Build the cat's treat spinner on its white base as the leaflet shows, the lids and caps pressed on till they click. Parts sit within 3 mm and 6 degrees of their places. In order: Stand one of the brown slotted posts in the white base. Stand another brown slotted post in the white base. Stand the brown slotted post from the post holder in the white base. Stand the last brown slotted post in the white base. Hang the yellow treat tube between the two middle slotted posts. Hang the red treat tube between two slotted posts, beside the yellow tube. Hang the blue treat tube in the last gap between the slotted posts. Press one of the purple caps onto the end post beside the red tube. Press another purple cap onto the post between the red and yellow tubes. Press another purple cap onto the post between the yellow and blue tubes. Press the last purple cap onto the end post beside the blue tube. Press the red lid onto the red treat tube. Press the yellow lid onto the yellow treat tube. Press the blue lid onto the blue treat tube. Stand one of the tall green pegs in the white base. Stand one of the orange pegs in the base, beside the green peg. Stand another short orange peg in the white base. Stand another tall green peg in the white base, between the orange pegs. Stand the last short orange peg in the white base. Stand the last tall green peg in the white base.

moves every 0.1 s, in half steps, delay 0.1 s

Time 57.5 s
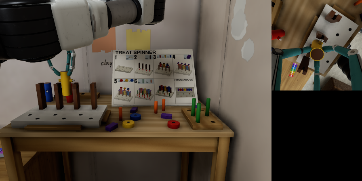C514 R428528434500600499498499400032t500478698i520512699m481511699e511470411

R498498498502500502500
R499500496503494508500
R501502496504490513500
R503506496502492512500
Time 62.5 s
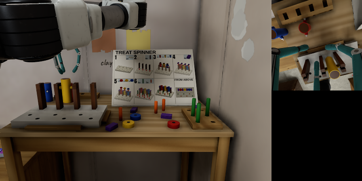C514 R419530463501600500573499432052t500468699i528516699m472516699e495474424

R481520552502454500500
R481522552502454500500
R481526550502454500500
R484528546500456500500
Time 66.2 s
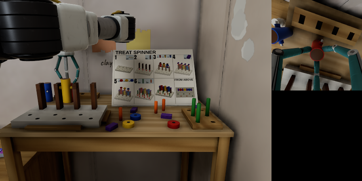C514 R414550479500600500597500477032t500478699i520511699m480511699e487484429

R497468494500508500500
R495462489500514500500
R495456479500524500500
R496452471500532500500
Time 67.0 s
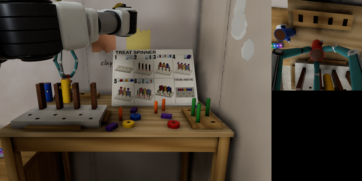C514 R413535471500600500587500450032t500478699i520511699m480511699e489477427

R493448445498546500500
R493450443498546500500e512468487
R492452440498544500500
R490454438500544498500
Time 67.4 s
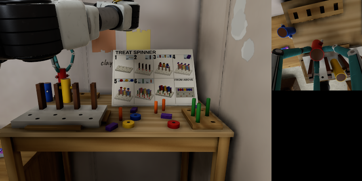C514 R412527463499600500571500430032t500478699i520511699m480511699e491473426

R490456438500546498500
R490460436500546500500
R491466432498546500500
R491474430498544500500
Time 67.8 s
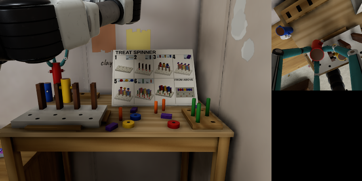C514 R411520452500600501549501413032t500478699i520511699m480511699e492467423

R491492430498544500500
R491510434500546500500
R493534447500546500500
R495548463498544500500
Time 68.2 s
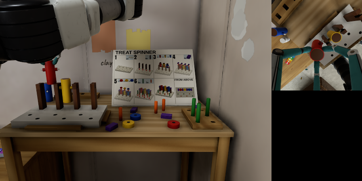C514 R409519439500600501519501402032t500478699i520511699m480511699e495464421

R495552479498534500500
R497544490498524500500
R497526496500514500500
hold
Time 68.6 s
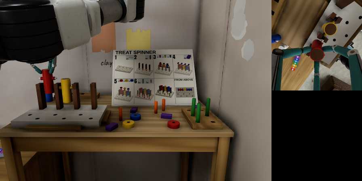C514 R409527435500600500501500400032t500478699i520511699m480511699e495466422

hold
hold
R498498498500498502500
R500500498499498510500
R504504499500500518500
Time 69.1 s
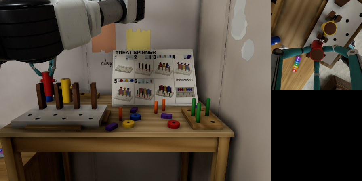C514 R409528435500600500498500400032t500478699i520511699m480511699e496467422

R504506499500500518500
R504508499500500512500
R502506498
R502504498500500500500
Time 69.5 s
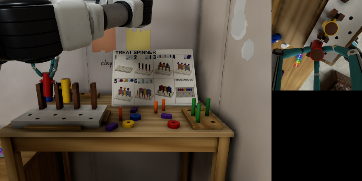C514 R410529435490600500498499400032t500478699i520511699m480511699e502471419

R498502500501500492500
R494502499500500486500
R488506498500500484500
R488508498500500488500
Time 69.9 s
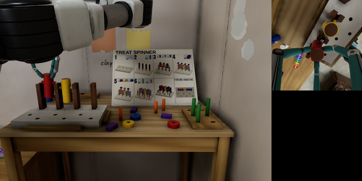C514 R410531435493600500498500400032t500478699i520511699m480511699e501471420

R490510497501500490500
R494510497t500517495i476486491m525487491
R496512497e500500500
R498512498e504504499
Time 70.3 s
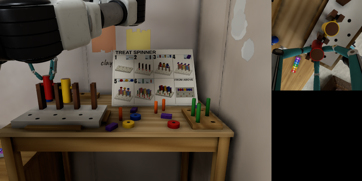C514 R409533435500600500498500400032t500478699i520511699m481511699e496470422

R498512498e508506497
R498512498
R496512499
R496510497
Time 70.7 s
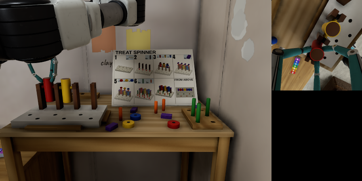C514 R409535435500600500498500400032t500478699i520511699m481512699e496470422

hold
R498504498i475487491m524486491
hold
R498504498498500500500
hold
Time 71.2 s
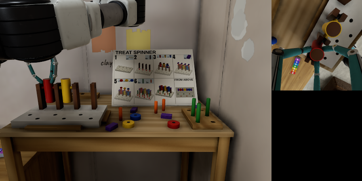C514 R409536435500600500498500400032t500478699i520511699m481511699e496471422

hold
R498500498t500510497i484492495m515492495
R498498498t500502500i497499500m503499500
R498496498t500499500i501500500m499500500
Rt500499500i501501500m499501500
R496492497t500498500i501501500m499501500
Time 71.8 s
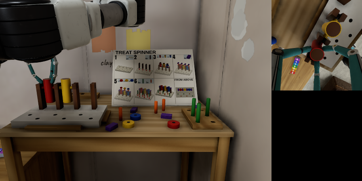C514 R409536435500600499498499400036t500476699i522512699m479513699e496471422

R496488497t500498500i502501500m498501500
R496478497t500493500i506503500m494503500
R498470498
R498464498t500495500i504503500
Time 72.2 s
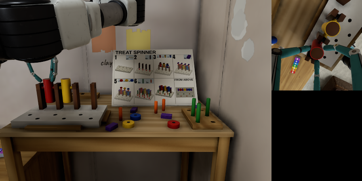C514 R409533435500600499498499400048t500470699i526515699m474515699e496469422

R498462498m498501500
R498472498
hold
hold
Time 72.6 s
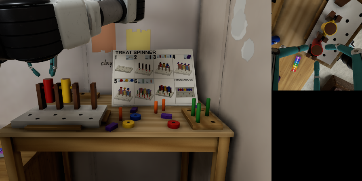C514 R409528435500600499498499400051t500468699i528516699m472516699e496467422

hold
R491490509500510500500
R483484522500520500500
R475484539500532500500
R469490550502538498500
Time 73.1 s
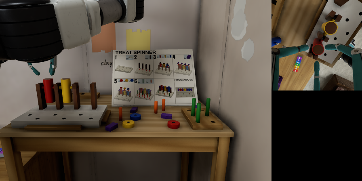C514 R408527437500600499493499400051t500468699i528516699m472516699e494466422

R466496558502542498500
R464502562502544500500
R464506562502544500500
R466510562502544500500
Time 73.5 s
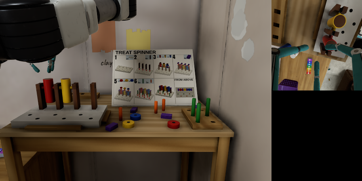C514 R402526448500600499465499406051t500468699i528516699m472516699e485464426

R466510560502544500500
R464512560502544500500
R464514560502544500500
R464516560502542500500
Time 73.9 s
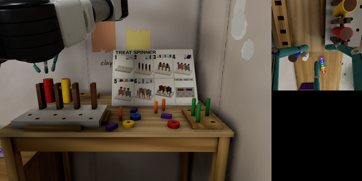C514 R396528460500600499441500419051t500468699i528516699m472516699e477465429

R466518558502542500500
R466518558502544500500
R466520558502544500500
R466524556502544500500
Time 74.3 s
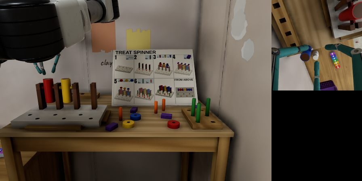C514 R391531469500600499424500435051t500468699i528516699m472516699e471466431

R469528554502542500500
R471530549502540500500
R477532535502532500500
R485530520502524500500
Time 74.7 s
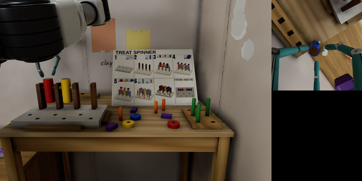C514 R385537480500600499408500460051t500468699i528516699m472516699e460470434

R493520509
hold
hold
hold
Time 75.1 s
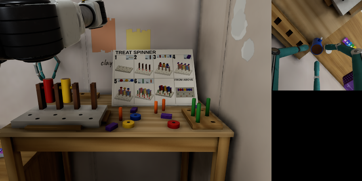C514 R384541483500600500405500467051t500468699i528516699m472516699e459471435

R499514496
R499528496500498500500
R499538496
R498538498
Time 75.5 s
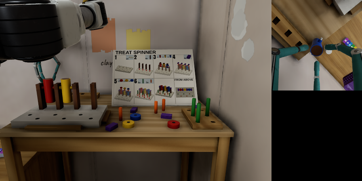C514 R384544482500600500406500467051t500468699i528516699m472516699e460472435

R498530498
R498520498e498504502
Re498498500
hold
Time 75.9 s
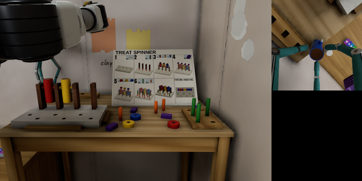C514 R384550482500600500406500466051t500468699i528516699m472516699e460474435

hold
hold
hold
Rt500502500i498499500m502499500
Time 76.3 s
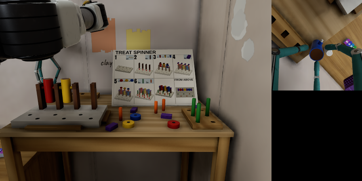C514 R384550482500600500406500466051t500468699i528516699m472516699e460474435

Rt500507500i493496500m507496500
Rt500500501i499499500m501499500
Rt500505499i492496498m508495498
Rt500501500i499499500m501499500
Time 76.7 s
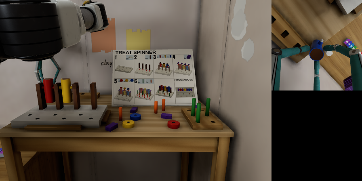C514 R384550482500600500406500466043t500471699i524514699m476514699e460474435

Rt500505500i497498500m503498500
Rt500503501i498499501m498501501
Rt500504501
Rt500504498i494497498m506496498
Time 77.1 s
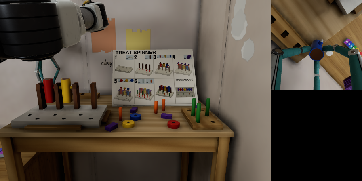C514 R384549482500600500406500466036t500476700i520512699m477513699e460474435

Rt500510497i487492496m515492496
Rt500510496i487491495
Rt500511497i485491495m516491495
hold
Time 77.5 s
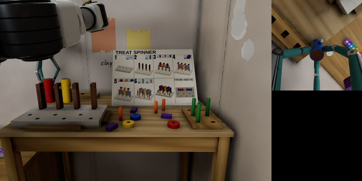C514 R384550482500600500406500466033t500478699i519511699m480512699e460474435

hold
R498490498
R498482498
R498468498500496498500
R501460496500492498500
R503452492500488500500
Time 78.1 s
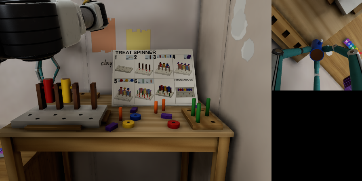C514 R384547482500600500406500466033t500478699i519511699m480512699e460473435

R508446489500484500500
R518438484500480500500
R525434477500478500500
R536432468500474500500
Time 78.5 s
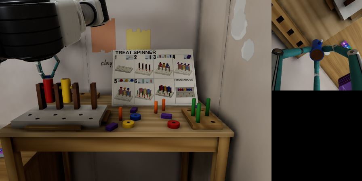C514 R386537481500600500410500456033t500478699i519511699m480512699e463467433

R545430462500472500500
R555428453500468500500
R564430446498466498500
R575432439498464498500
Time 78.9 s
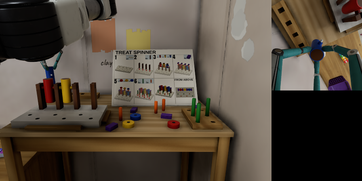C514 R395524474499600501420500440033t500478699i519511699m480512699e474461429

R581434434498462498500
R588440429498460500500t500512496i482490493m517489494
R590446427498460500500t500511497i483490494m516490495
R593456425498460500500t500513496i481489493m518488494
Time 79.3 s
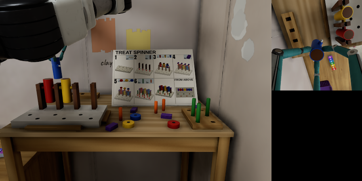C514 R408514464500600501434500425033t500478698i519511699m480512699e486458423

R593464423498460498500t500515495i479488492m521487492
R595472422500460498500t500516495i478487492m522487492e596498432
R597482420500460498500e595492420
R597500420498460500500e598508416
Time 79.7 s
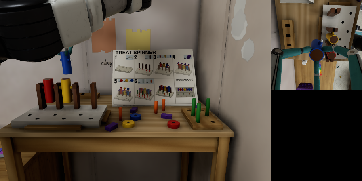C514 R425508450500600501455501411032t500478698i519511698m479511699e503458413

R593522423498460500500
R575550439498462500500
R554572455498464498500
R528580473498468498500t500510498i486491495m515491495
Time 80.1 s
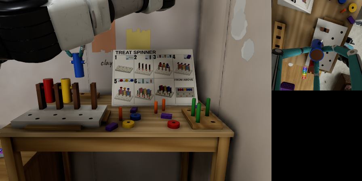C514 R444513436499600501481501402032t500478698i519511698m479512699e522464397

R510576487498474498500
R501560496498480500500
R496544497498488500500i485492495
R498524498500494500500
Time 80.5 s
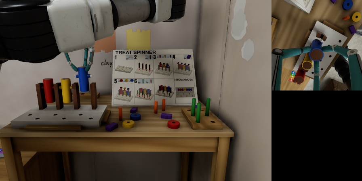C514 R447526434500600500496500400033t500477699i519510698m479511699e525471397

hold
hold
hold
R498498500500500502500
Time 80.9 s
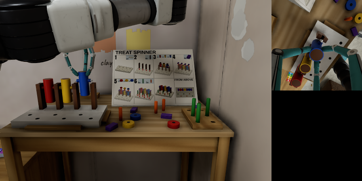C514 R447528434500600500498500400033t500477699i519510698m479511699e525471397

R502500500499502510500
R508502501497504520500
R508504499497504520500
R506506499500502514500
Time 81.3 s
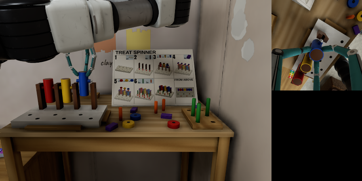C514 R447529434492600499497499400033t500477699i519510698m479511699e527473394

R502506498
R502504498
R498502498499500494500
R492502499500500486500
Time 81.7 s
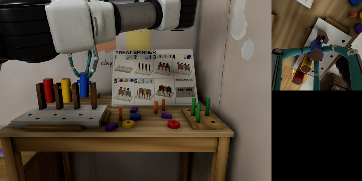C514 R448530434488599499496499400033t500477699i519510698m479511699e530476390

R488506498500500484500
R488508498500500488500
R492510497499500492500
R494510497501500494500
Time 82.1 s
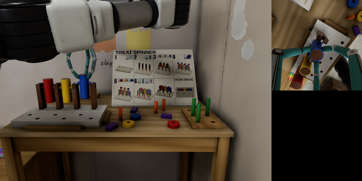C514 R447532434497600499496498400033t500477699i519510698m479511699e527474395

R494512497e500498498
R496512497
R498510498
R498510498i486491495
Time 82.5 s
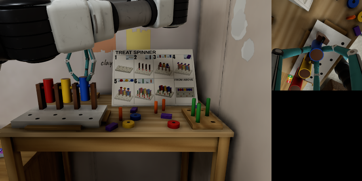C514 R447534434499600499496499400033t500477699i519510698m479511699e526474396

R498510498
R496510499
hold
Rt501512497i484490495m516491495
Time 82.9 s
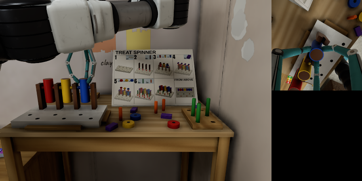C514 R447536434498600499496499400033t500477699i519510698m480511699e527475396

R498502498t501514496i482489493m518489494
Rt501516495i479488492m521488493
R498498498t501517495i478487492m522487492
hold
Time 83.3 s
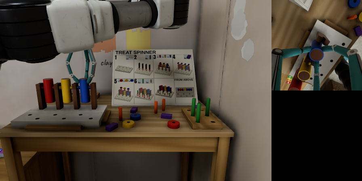C514 R447536434498600499496499400032t500478698i519510698m480511699e527475396

Rt501516495
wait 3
R496496499t500511497i486492495m515491495
R496492499t500502499i497498499m503498499
Rt500499500i501500500m499500500
R498492498t500499500i501501500m499501500
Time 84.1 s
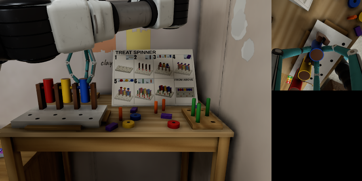C514 R447536434498600499496499400034t500477698i520510698m479512699e526474396

R498490498t500498500i501501500m499501500
R498486498t500498500i502501500m498501500
R498478498t500494500i506504500m495503500
R498470498t500494501
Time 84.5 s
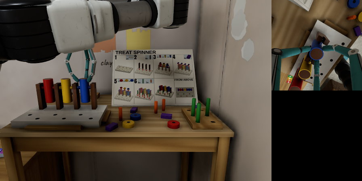C514 R447534434498600499496499400039t500474698i522512699m477513699e526474396

R498464498i505503501
R496462497t500498501i502502501m498501501
R496474497t500499500
hold
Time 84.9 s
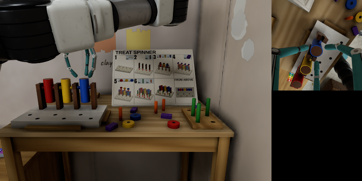C514 R447529434498600499496499400051t500468699i528516699m473516699e526472396

hold
hold
Rt500483500i489494500m511494500
Rt500478501i489494501m511494501
